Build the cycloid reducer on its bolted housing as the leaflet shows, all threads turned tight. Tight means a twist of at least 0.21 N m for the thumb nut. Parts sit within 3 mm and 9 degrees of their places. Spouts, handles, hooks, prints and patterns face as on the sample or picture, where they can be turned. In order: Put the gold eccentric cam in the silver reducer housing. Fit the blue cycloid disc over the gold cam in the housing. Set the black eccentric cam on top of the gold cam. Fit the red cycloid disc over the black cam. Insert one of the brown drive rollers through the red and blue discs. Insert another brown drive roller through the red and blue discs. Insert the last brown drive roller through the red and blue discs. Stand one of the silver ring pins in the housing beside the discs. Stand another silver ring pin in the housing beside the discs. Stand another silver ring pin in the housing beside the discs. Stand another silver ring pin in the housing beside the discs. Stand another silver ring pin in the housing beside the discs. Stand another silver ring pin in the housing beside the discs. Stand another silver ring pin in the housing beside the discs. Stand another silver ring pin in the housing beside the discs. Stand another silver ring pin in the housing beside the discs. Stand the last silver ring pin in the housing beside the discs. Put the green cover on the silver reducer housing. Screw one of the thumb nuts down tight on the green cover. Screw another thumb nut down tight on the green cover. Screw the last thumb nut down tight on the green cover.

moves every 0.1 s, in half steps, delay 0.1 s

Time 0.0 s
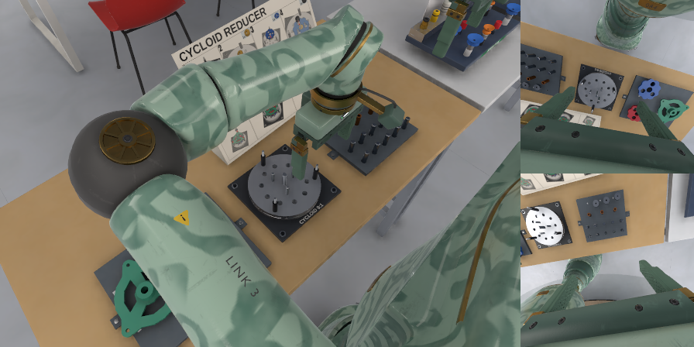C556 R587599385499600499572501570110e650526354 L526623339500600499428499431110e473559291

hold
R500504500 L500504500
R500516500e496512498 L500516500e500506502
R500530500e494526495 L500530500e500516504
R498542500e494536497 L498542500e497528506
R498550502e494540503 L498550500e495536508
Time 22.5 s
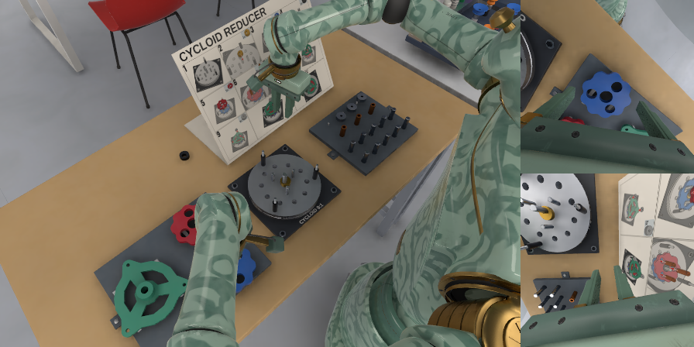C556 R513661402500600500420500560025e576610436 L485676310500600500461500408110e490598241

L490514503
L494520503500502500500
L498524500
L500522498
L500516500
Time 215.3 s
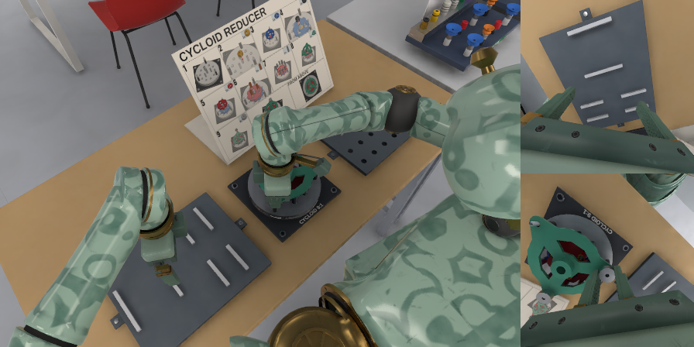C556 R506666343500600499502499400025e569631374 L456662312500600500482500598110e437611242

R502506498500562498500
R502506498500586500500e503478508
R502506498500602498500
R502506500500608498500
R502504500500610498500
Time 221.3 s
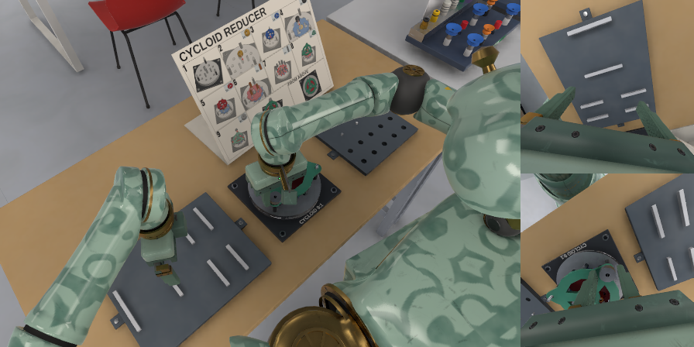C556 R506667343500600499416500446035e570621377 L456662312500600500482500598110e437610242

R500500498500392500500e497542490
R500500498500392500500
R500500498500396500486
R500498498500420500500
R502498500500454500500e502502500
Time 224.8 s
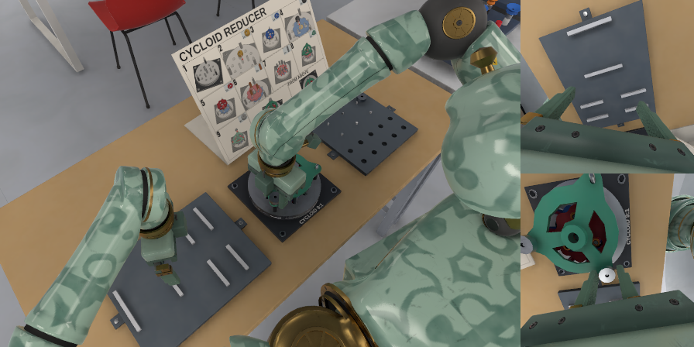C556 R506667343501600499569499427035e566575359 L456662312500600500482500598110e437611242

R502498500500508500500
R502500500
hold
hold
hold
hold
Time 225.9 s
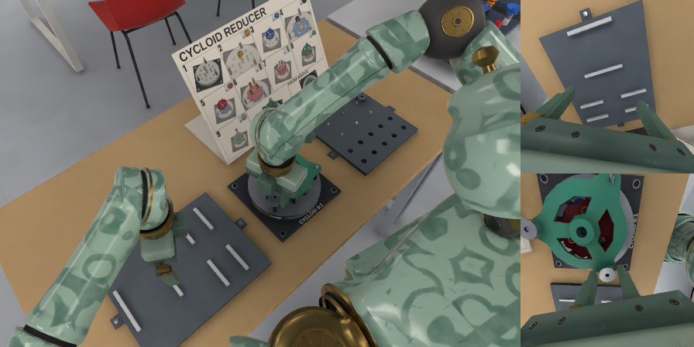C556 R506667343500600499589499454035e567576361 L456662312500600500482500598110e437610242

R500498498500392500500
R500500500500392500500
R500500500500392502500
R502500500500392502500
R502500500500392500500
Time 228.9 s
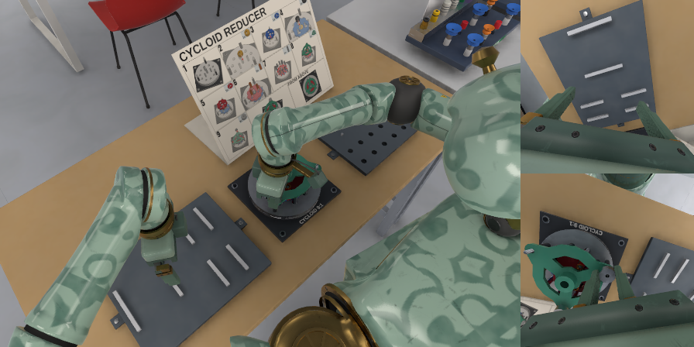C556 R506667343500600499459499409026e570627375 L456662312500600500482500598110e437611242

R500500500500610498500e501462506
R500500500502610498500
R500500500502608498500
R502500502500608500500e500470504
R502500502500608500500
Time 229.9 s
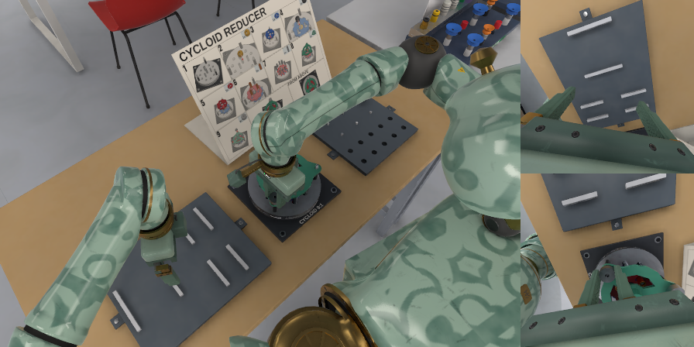C556 R506667343500600499442501582025e571605377 L456662312500600500482500598110e437611242

R502498500500608498500
R502498500500608498500
R502498500500608498500
R502498500500608498500
R502498500500610498500
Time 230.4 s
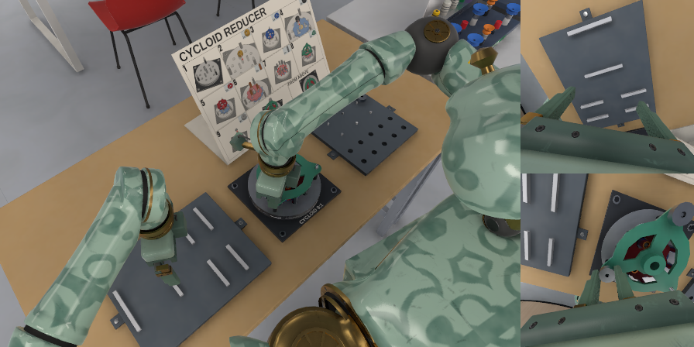C556 R506667343500600499541501591025e570594374 L456662312500600500482500598110e437611242

R502498500502610498500
R502498500502608498500
R502498500500608500500e497476486
R502498500500608500500e499484490
R502498500500608498500
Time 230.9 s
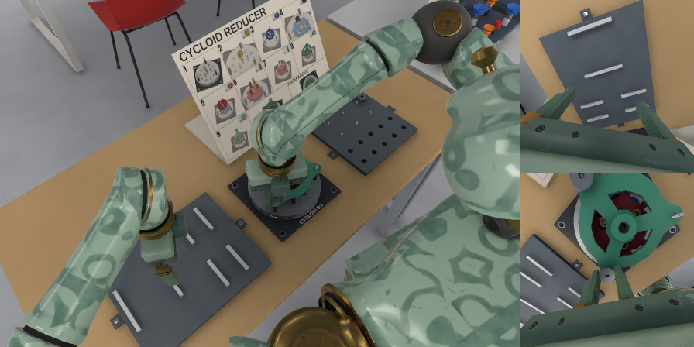C556 R506667343500600499600500510025e568584368 L456662312500600500482500598110e437610242

R502498500500608498500
R502498500500600498500
R502498498502586498510e488460455
R502498498502556498500e488462453
R500496500500526500500e491476467
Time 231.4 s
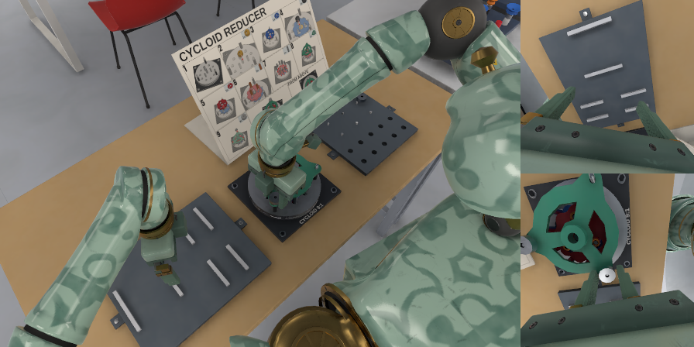C556 R506667343500600499569499427035e566575360 L456662312500600500482500598110e437611242

R500498500500508500500
hold
R502500500500500500500
hold
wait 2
R500500498500462500500e506520527
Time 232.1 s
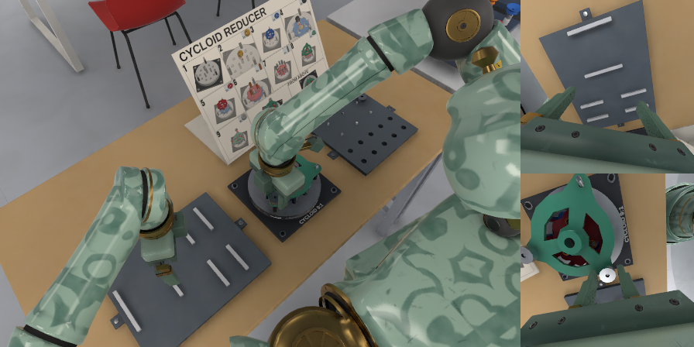C556 R506667343500600499563499422035e565572356 L456662312500600500482500598110e437610242

R500500498500422500500
R500500500500402500500
R500498500500394500500
R500498500500392500500
R502500500500392502500
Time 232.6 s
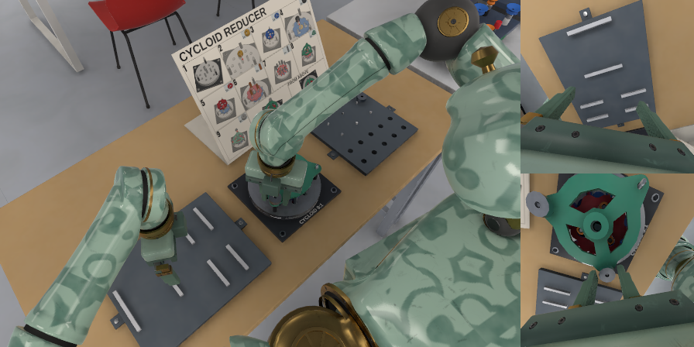C556 R506667343501600499598499482035e567580365 L456662312500600500482500598110e437610242

R502502500500392502500
R500500498500392500500
R500500498500392500500
R500500498500392500500
R502500500500392500500
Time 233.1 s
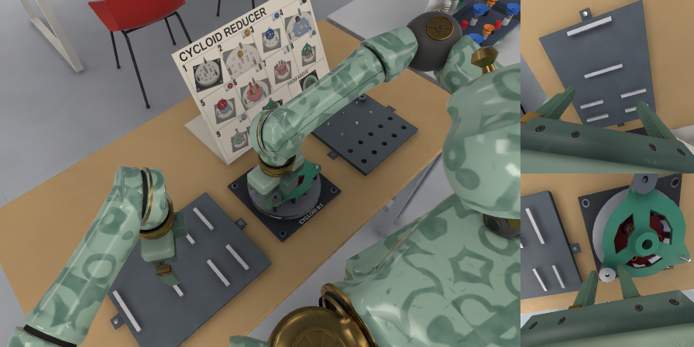C556 R506667343500600499565501576035e569592373 L456662312500600500482500598110e437610242

R502500500500392500500
R500500498500392500500
R500500498500392500500
R502500500500392502500
R502500500500392502500
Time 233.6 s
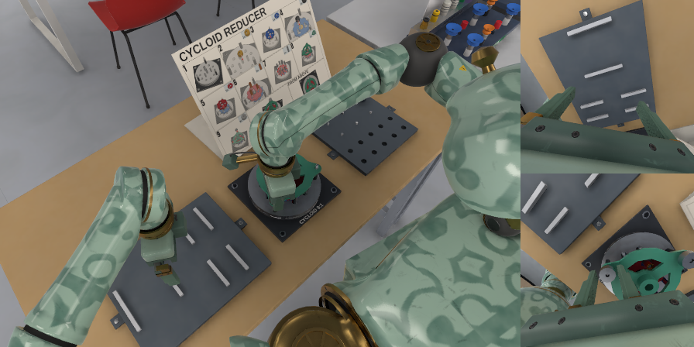C556 R506667343501600499467501595035e570604376 L456662312500600500482500598110e437610242

R500500500502392500500
R500500498502390500500
R500500498500390500500
R502500500500392500500
R502500498500392500500
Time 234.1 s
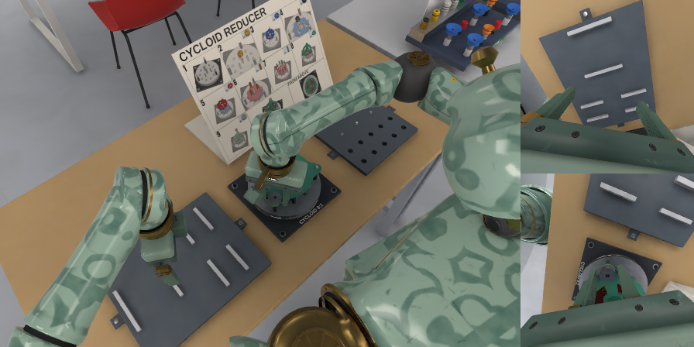C556 R506667343501600499402501519035e570615377 L456662312500600500482500598110e437610242

R502500498500392500500
R500500498500392502500
R500500498500390502500e499544492
R502500500500390500500
R502500500500394500486
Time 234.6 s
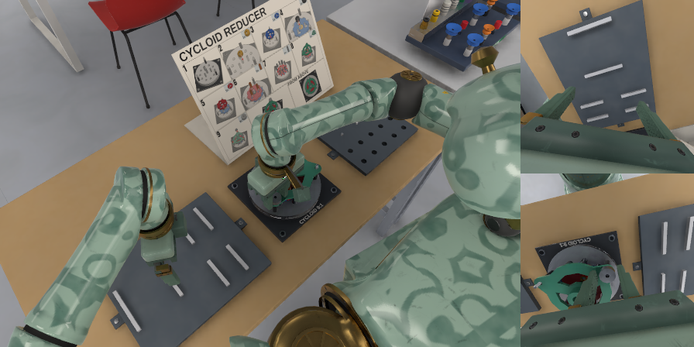C556 R506667343500600499435499424035e570625376 L456662312500600500482500598110e437611242

R500498498500400500500e495536486
R500498498500418500500e497522490
R500500500500484500500e502488504
R500500500500552500500
R500500498500590500500
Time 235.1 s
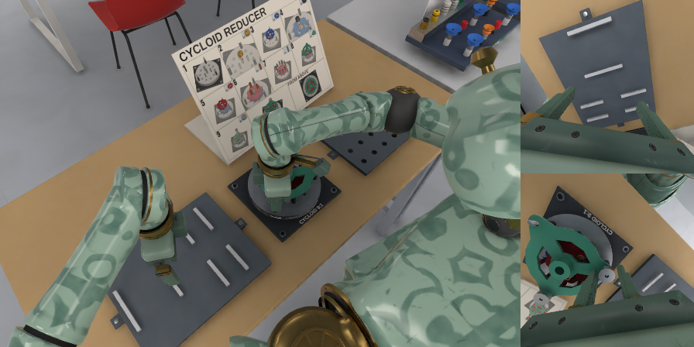C556 R506667343501600500499500400026e570630374 L456662312500600500482500598110e437610242

R502500498500604500500
R502498500500608500495
R502498500500610500500e501464508
R502498500500610500500
R502498500500608498500
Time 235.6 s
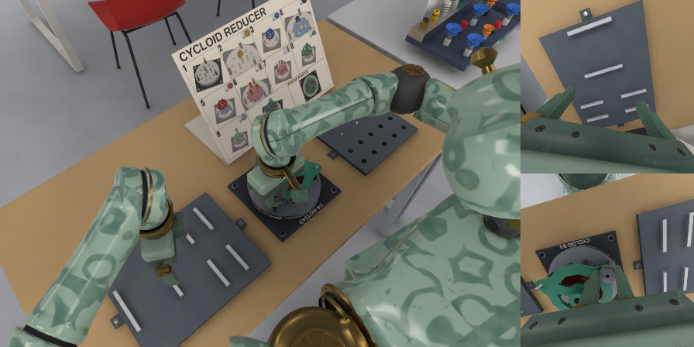C556 R506667343500600499418500443025e570620377 L456662312500600500482500598110e437611242

R502498500500608498500e500468500
R502498500500610498500
R502498500500610498500
R502498500500608498500
R502498500500608498500
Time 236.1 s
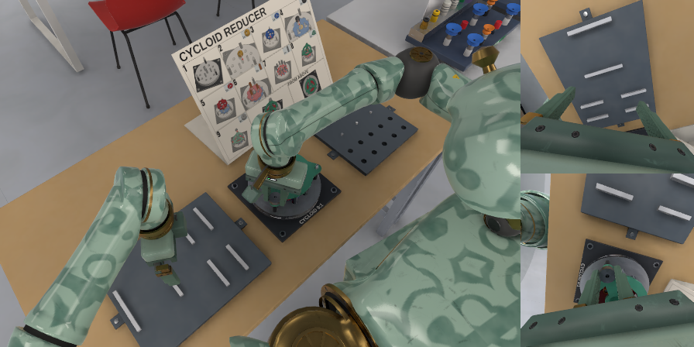C556 R506668343500600499410500543025e571610377 L456662312500600500482500598110e437610242

R502498500500608498500
R502498500500608498500
R502498500500610498500
R502498500500610498500
R502498500500608498500
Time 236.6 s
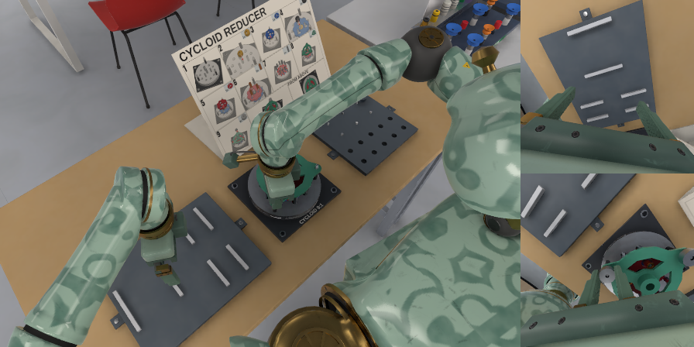C556 R506668343500600499492501600025e570598375 L456662312500600500482500598110e437610242

R502498500500608498500
R502498500500610500500
R502498498502610500500
R502498498500608498500
R502498498500608498500e499480488
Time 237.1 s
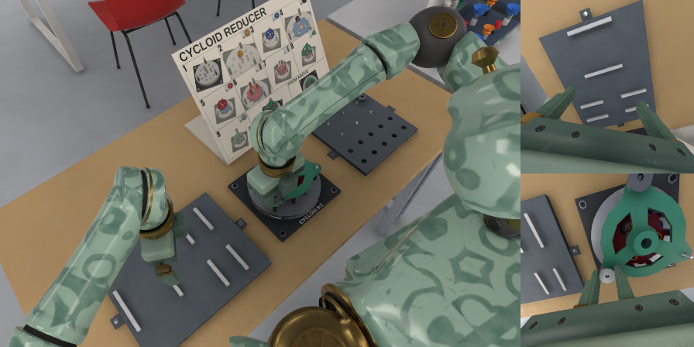C556 R506668343500600499583500556025e569586370 L456662312500600500482500598110e437610242

R502498498500608498500e497488490
R502498498500608500500
R502496498500606500500
R502496498500598498500
R502496498500584498510e488462457
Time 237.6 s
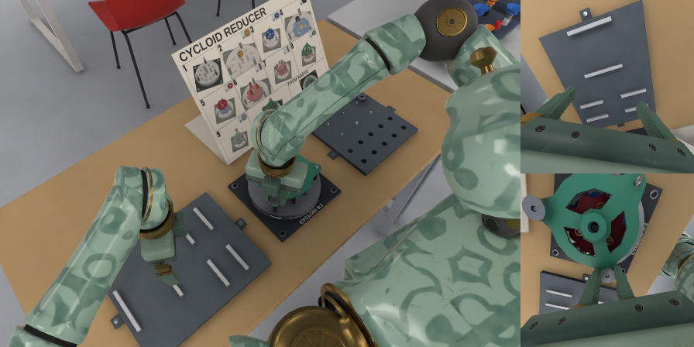C556 R506668343500600499591500458025e567579364 L456662312500600500482500598110e437611242

R500496498500554498500e488466457
R500496500502526500500e491478469
hold
R502500500
hold
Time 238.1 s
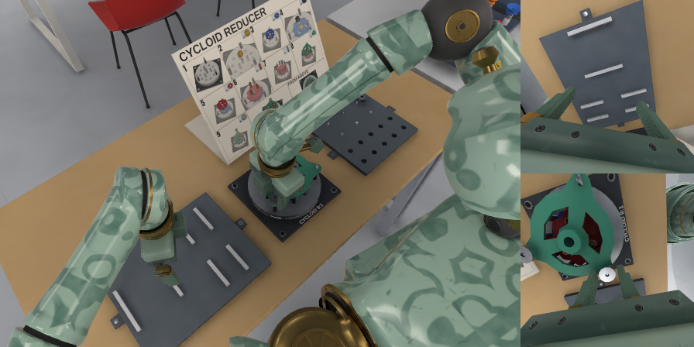C556 R506668343500600500563500422035e565572356 L456662312500600500482500598110e437610242

hold
hold
hold
R502500500500470500500
R502500500500436500500e510532541
R500500500500414500500
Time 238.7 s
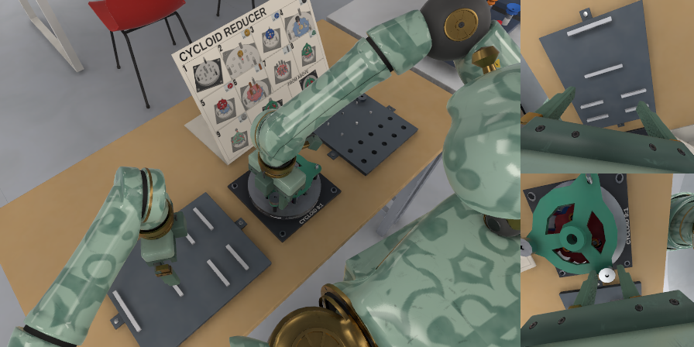C556 R507668343500600500575500434035e565573357 L456662312500600500482500598110e437610242

R500500500500400500500
R500498498500392500500
R500500498500390500500
R500500500500392500500
R502500500500392500500
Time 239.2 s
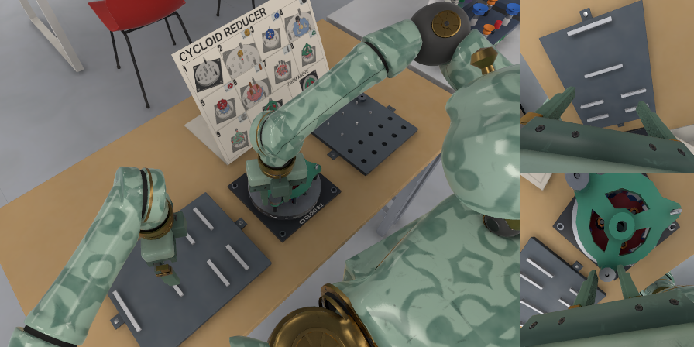C556 R506668343500600499596500526035e568585368 L456662312500600500482500598110e437611242

R502500500500392500500
R500500498500392500500
R500500500500392500500
R500500500500392500500
R502500498500392500500
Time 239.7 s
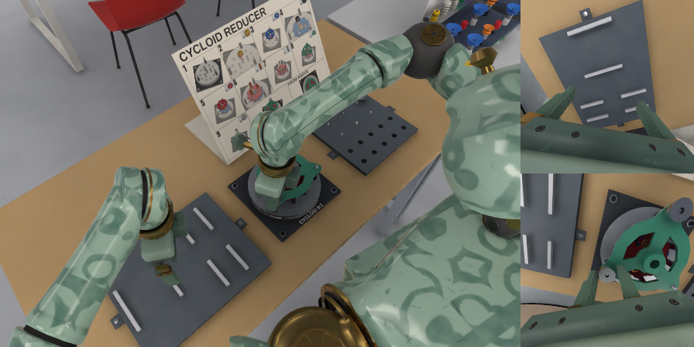C556 R506668343500600499526501597035e570597375 L456662312500600500482500598110e437611242

R502500498500392500500
R500500500500392500500
R500500500500392500500
R502500498500392502500
R502500498500390502500
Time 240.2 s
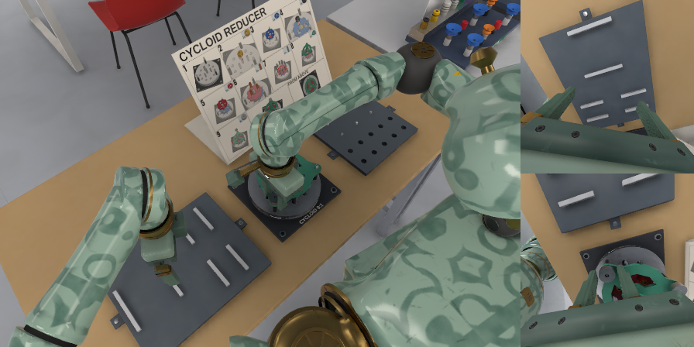C556 R506668343501600499429501571035e570608377 L456662312500600500482500598110e437611242

R500500498500390500500
R500500498500392500500
R500500500500392500500
R502500500500392500500
R502500498500392502500
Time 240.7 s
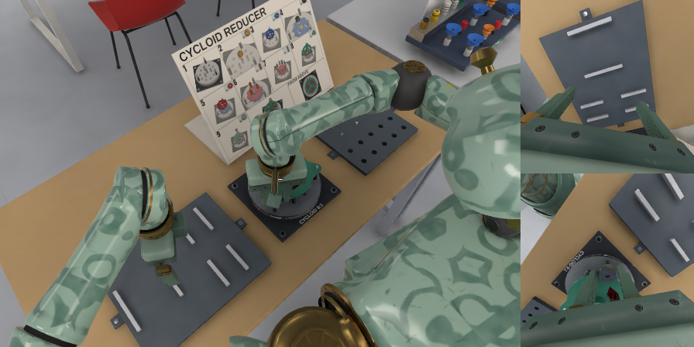C556 R506668343501600499403500474035e570619377 L456662312500600500482500598110e437611242

R500498498500392502500
R500498498500390500500
R500500498500394500486
R502500500500408502500e499538488
R502500500500432502500
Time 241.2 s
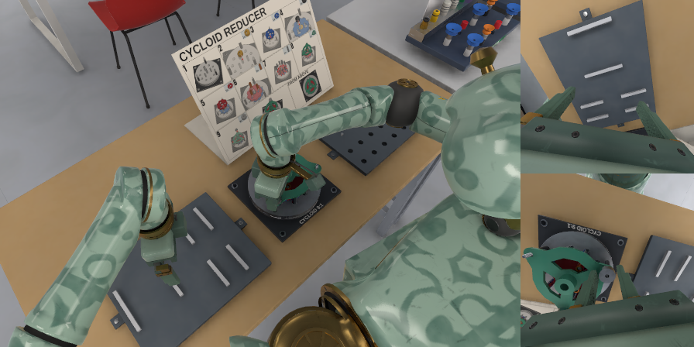C556 R506668343501600499472499404027e570628375 L456662312500600500482500598110e437611242

R502500498500488500500
R502500498500548500500
R502500498500586500493
R502500500500604500500e503464512
R502500500500612498500
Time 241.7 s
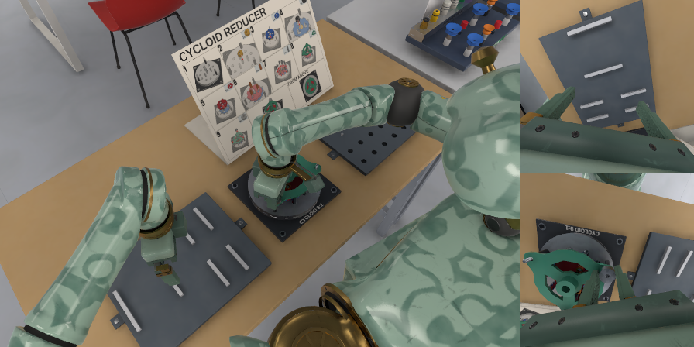C556 R506668343500600499449499414027e570628375 L456662312500600500482500598110e437610242

R502500500500612498500
R502500500500612498500e501460506
R502498500500612498500
R502498500500610498500
R502498500500610498500
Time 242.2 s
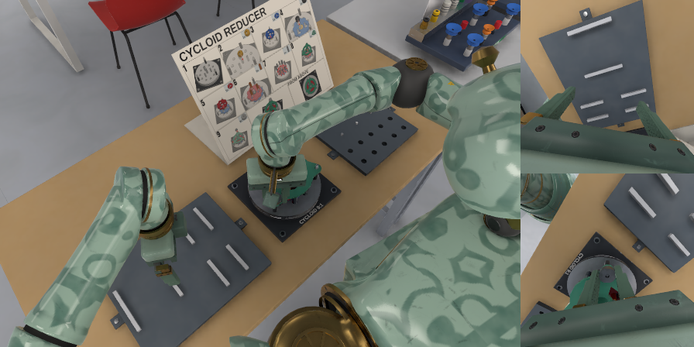C556 R506668343500600499400500502027e571617377 L456662312500600500482500598110e437610242

R502498500500610498500
R502498500500610498500
R502498500500610498500
R502498500500608498500
R502498500500608498500
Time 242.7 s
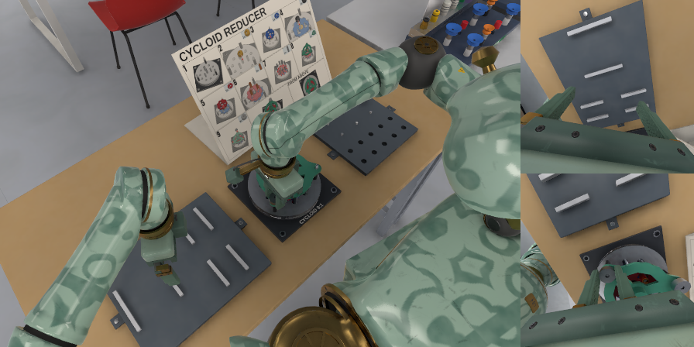C556 R506668343500600499452501588027e570605377 L456662312500600500482500598110e437610242

R502498500500610498500
R502498500500610498500
R502498500500608500500
R502496500500608500500
R502496498500610498500
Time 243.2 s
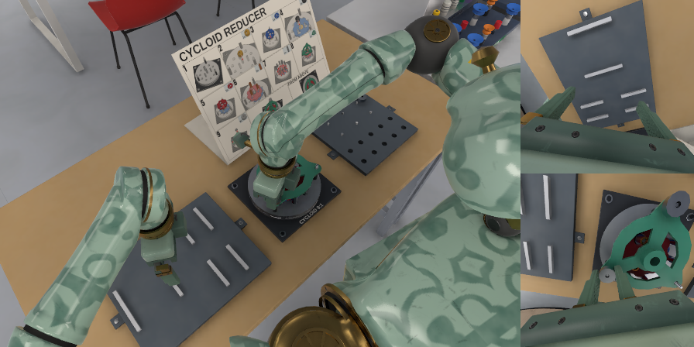C556 R506668343500600499552501586027e569593373 L456662312500600500482500598110e437610242

R500496500500610500500
R500496500500608500500e498468482
R502496500500610500500e497478486
R502498500500608500500 Le498494496
R502498500500596500500
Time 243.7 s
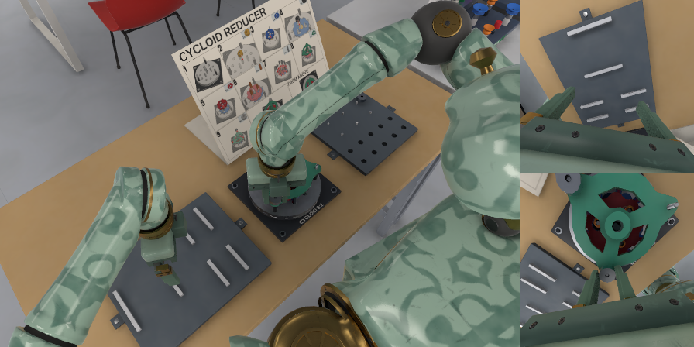C556 R506668343500600499600500498028e568584368 L456662312500600500482500598110e437611242

R502498500500578500500
R500498498500550500500
R500498500500524500500
R502498500500510500500
hold
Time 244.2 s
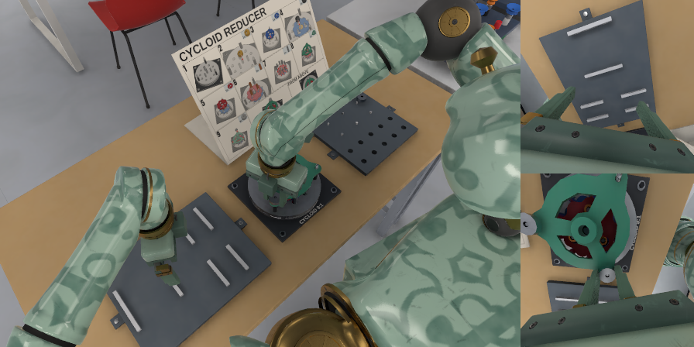C556 R506668343500600499586499450027e567578363 L456662312500600500482500598110e437610242

hold
R500498498500532498500
R500498498500558498500
R500498500502542500500e492478473
R502498500
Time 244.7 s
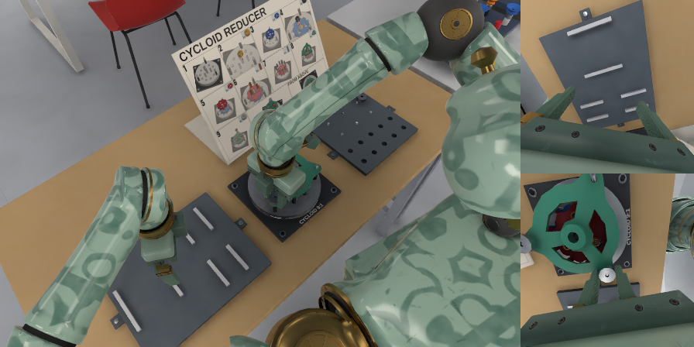C556 R506668343501600499570499429027e566576360 L456662312500600500482500598110e437610242

R502498500500502500500
hold
hold
R502498500500500500510
R502498500500500500509
hold
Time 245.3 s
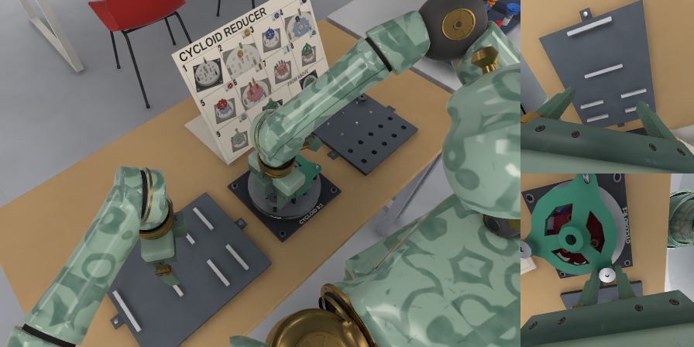C556 R506668343500600499568499427037e566574358 L456662312500600500482500598110e437609242

hold
R500496498
R502484500
R505472507500494500506
R522474528500468500500
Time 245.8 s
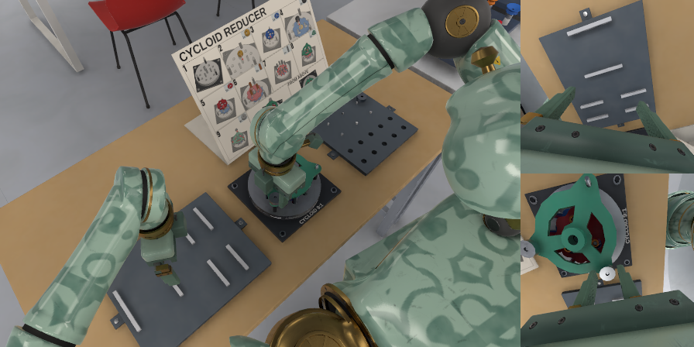C556 R507665343500600499569499428036e566573358 L456662312500600500482500598110e437609242

R541482554500440500500
R552492569500424500500
R558498575500418500500
R557500577500414500500
R557502577502414500500
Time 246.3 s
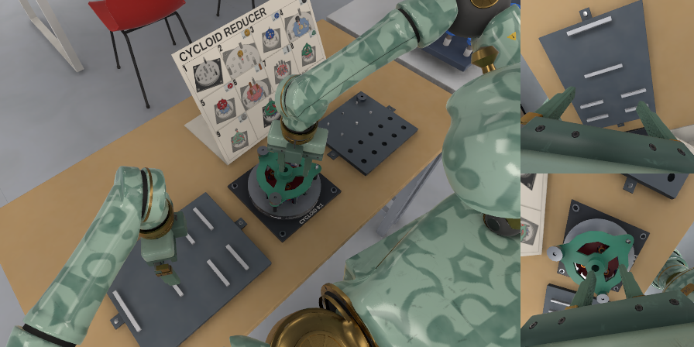C556 R519662360500600499598500483042e581576374 L456662312500600500482500598110e437610242

R558502575502414500500
R558502575502414498500
R558504575502416498500
R558504575500416498500
R557506577500414498500
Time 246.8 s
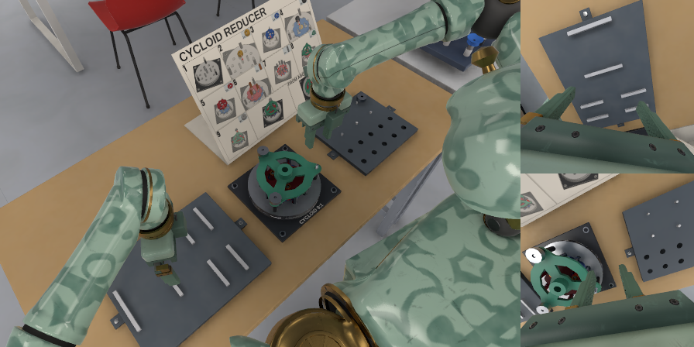C556 R534663382499600500580501560042e602588389 L456662312500600500482500598110e437609242

R557506577500414498500
R558506575502414500500
R558508575502414500500
R560508576500414498500
R558506575500414498500
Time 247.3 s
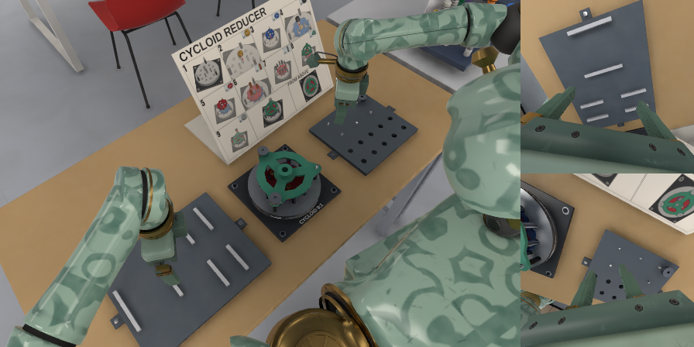C556 R550665404499600500509500600042e620600394 L456662312500600500482500598110e437609242

R556506575502414500500
R558508575502414500500
R558508575502414498500
R556510573502418498500
R547524560500430500500
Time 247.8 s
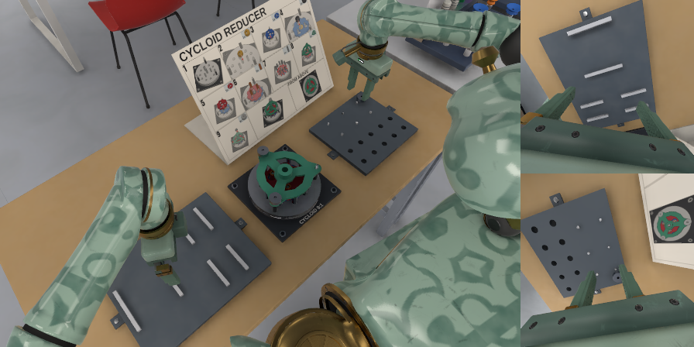C556 R565667425500600500434500575042e630611394 L456662312500600500482500598110e437609242

R534538545500446500500
R518542526502470500500
R505534508502490500500
R500520500
hold
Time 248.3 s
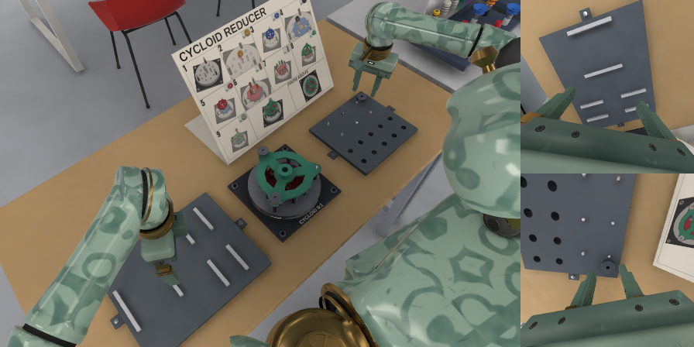C556 R571676434500600499413500549042e632619394 L456662312500600500482500598110e437610242

hold
hold
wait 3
R500506500
R498514500
R498518500
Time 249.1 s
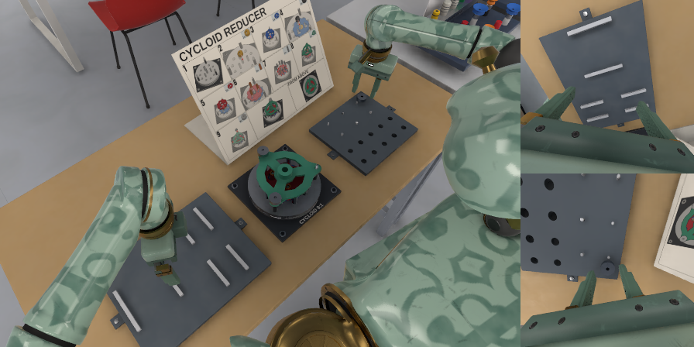C556 R571678434500600500413500549042e632619393 L456662312500600500482500598110e437609242

R500520500
R500518498
R500514498500500498480
R500506500
R500502500
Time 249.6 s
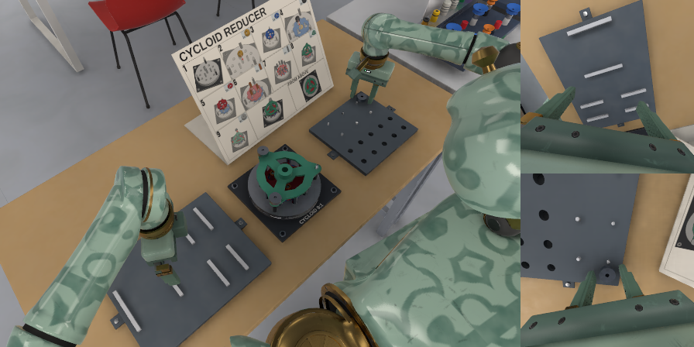C556 R571683434500600500413501549028e631622393 L456662312500600500482500598110e437609242

hold
R502498498
R502486498500500500495
R500466498
R495442493e504464502
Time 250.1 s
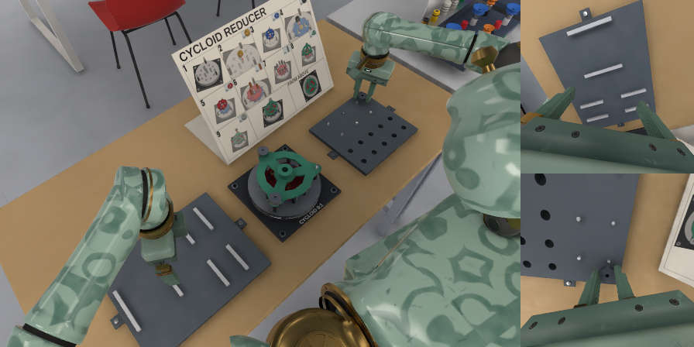C556 R571681434500600500413500549025e631622393 L456662312500600500482500598110e437610242

R489426485500494500500
R483434470500472500500
R474454456500448500500
R465472441498430500500
R458486430498422500500
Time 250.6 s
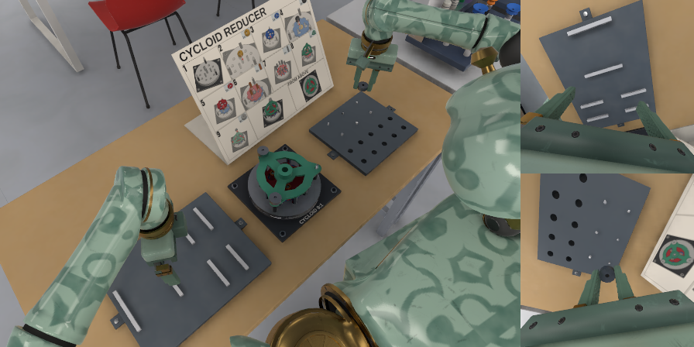C556 R566665426500600501403500523025e632614394 L456662312500600500482500598110e437610242

R455492424498418500500
R455494422498418500500
R455494422498418500500
R455496422500418500500
R455494424500420500500
